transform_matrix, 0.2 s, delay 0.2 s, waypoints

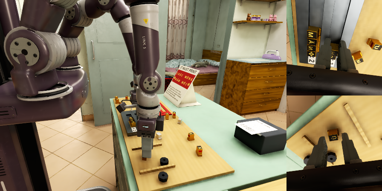R 330 -247 47, -1 0 -100, 42 91 0, 32. L 365 -35 51, -1 1 -100, 100 1 -1, 17. Base. Camera 204 -662 375, 25 91 -32, 97 -26 0
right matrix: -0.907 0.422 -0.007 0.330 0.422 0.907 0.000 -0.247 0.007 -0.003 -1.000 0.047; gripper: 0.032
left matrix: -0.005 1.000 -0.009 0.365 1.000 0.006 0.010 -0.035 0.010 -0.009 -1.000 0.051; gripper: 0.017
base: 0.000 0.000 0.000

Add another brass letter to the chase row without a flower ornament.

right matrix: -0.907 0.421 -0.007 0.330 0.421 0.907 0.000 -0.247 0.006 -0.003 -1.000 0.036
left matrix: -0.015 1.000 -0.006 0.365 1.000 0.015 0.011 -0.037 0.011 -0.006 -1.000 0.044; gripper: 0.000
base: 0.000 0.000 -0.001
